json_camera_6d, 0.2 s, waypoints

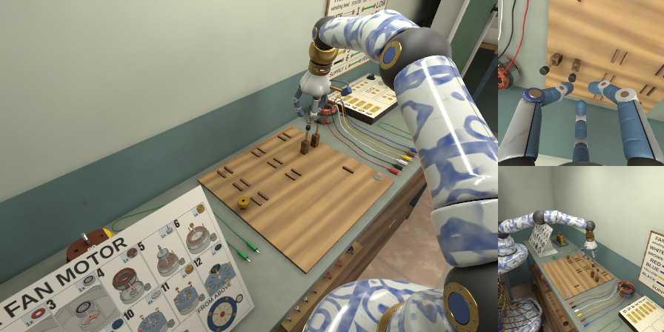R 187 -160 885, -3 69 72, -88 33 -35, 28, tips 0 -22 147, 19 11 146, -19 11 147. Base. Camera 632, 0 -76 -65
{"arm": {"position": [0.187, -0.160, 0.885], "rotation": [0.477, 0.648, -0.594, -0.878, 0.325, -0.351], "gripper": 0.028, "thumb": [0.000, -0.022, 0.147], "index": [0.019, 0.011, 0.146], "middle": [-0.019, 0.011, 0.147]}, "base": [0.000, 0.000, 0.000]}

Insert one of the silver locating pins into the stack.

{"arm": {"position": [0.205, -0.154, 0.909], "rotation": [0.476, 0.652, -0.591, -0.879, 0.329, -0.345], "gripper": 0.027, "thumb": [0.000, -0.021, 0.147], "index": [0.019, 0.011, 0.147], "middle": [-0.019, 0.011, 0.147]}, "base": [0.000, 0.000, 0.000]}
